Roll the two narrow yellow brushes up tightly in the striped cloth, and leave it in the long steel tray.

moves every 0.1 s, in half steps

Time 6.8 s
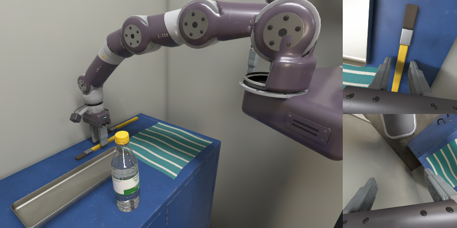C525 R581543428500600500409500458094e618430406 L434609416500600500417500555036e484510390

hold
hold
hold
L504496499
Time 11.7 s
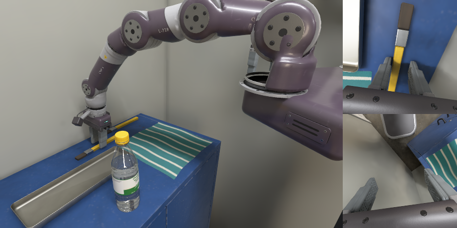C525 R581543428500600500409500458094e618430406 L432611417491599505417490555036e484508390

L502524498
L502528500
L502532500
L502540500
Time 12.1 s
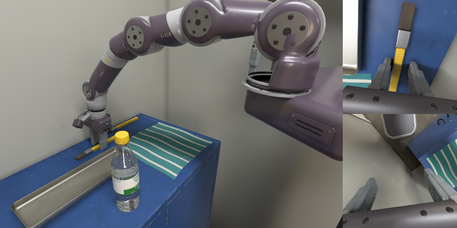C525 R582542427500600500409500458094e618430406 L433613416491599505417489555036e484512390

L502542500
L495504503500500500500
L495504503500500500500
hold
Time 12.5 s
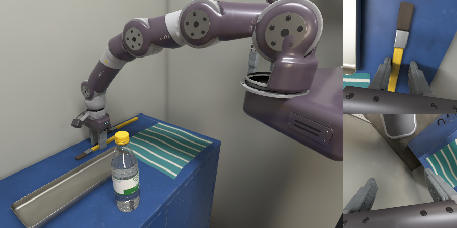C525 R581543428501600500409501458094e618430406 L432613417492600505417491555038e484512390

hold
hold
L505504493501500504494
L510504488501498506500
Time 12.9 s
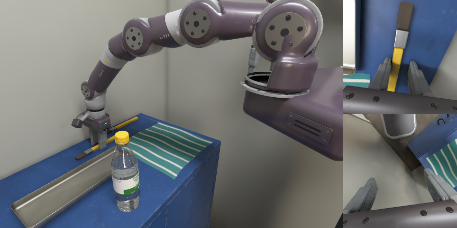C525 R581543428500600500409500458094e618430406 L432613417491599505417490555035e484511390

L512504487
L510504490
hold
hold
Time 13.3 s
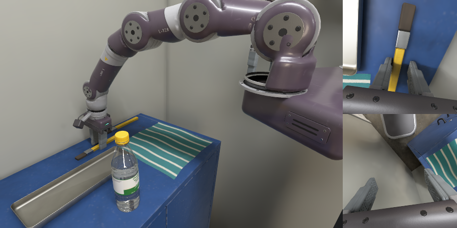C525 R581543428500600500409500458094e618430406 L433613416489599506417488554030e484508389

L505504493498502500470
hold
hold
hold
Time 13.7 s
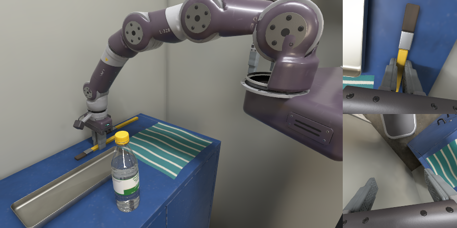C525 R581543428500600500409500458094e618430406 L433613415490599505417489554016e484509389

hold
hold
L502464500
L508432500
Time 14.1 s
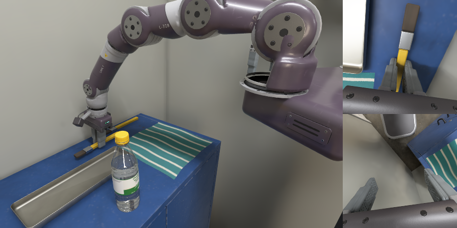C525 R581543428501600500409501458094e618430406 L433608415489599506417488554016e484506389

L531430501500500498500
L562452501499502496500
L586474502497504497500
L603492504497504497500
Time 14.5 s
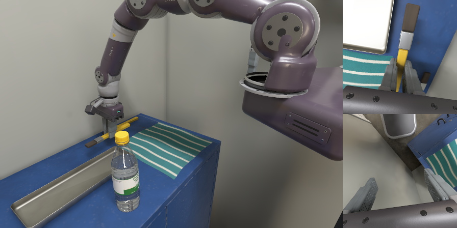C525 R581543428500600500409501458094e618430406 L447601416490599505418490556016e488489391

L611500505497502495500
L613502504497502495500
L613504504497504495500
L613502504497504495500
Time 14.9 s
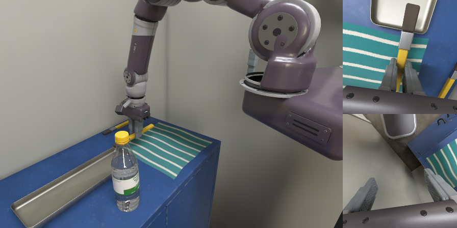C525 R581543428501600500409501458094e618430406 L471602418494600503419493558016e496482397

L613502504497504495500
L613502504497504495500
L613502504497502495500
L605502502497502495500
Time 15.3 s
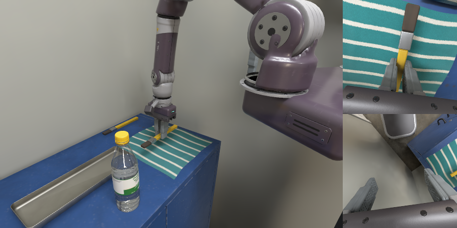C525 R581543428501600500409501458094e618430406 L495603419497600500420497560016e507479405

L567500500
L526500498
L507500496
hold
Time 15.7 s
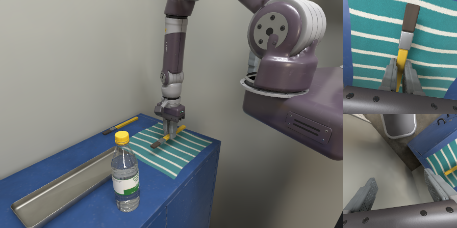C525 R581543428500600500409500458094e618430406 L500603419498600500420498560016e512478407

L502502498
L498522500500502498500
L495540503497502497500
L497542503
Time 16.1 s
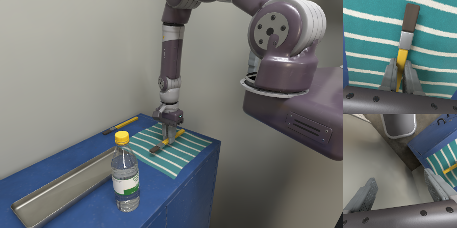C525 R581543428500600500409500458094e618430406 L499610420500600498421501561016e509483409

L500532502500500500514
L502516500
hold
hold
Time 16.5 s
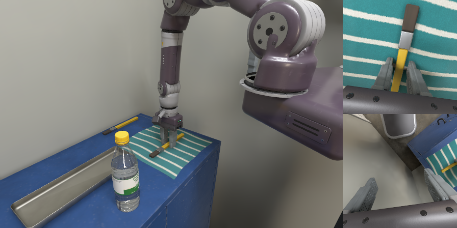C525 R581543428500600500409500458094e618430406 L499613420500600499421501561030e509488410

hold
hold
L500466500
L495438503
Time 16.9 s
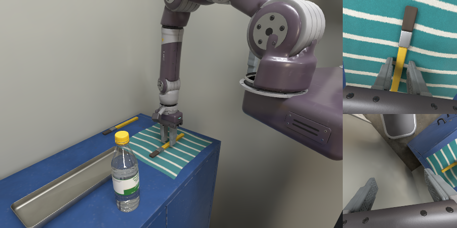C525 R581543428501600500409500458094e618430406 L499608420500600499421501561030e509485409

L477444515503500503500
L459466527505500505500
L439486542506500507500
L425498551506500507500
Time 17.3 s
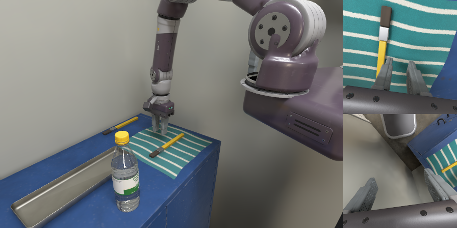C525 R581543428500600500409500458094e618430406 L488602427496600502421495561030e508480407

L420502554506500509500
L421502552508498509500
L421502552508500509500
L421502552508500510500
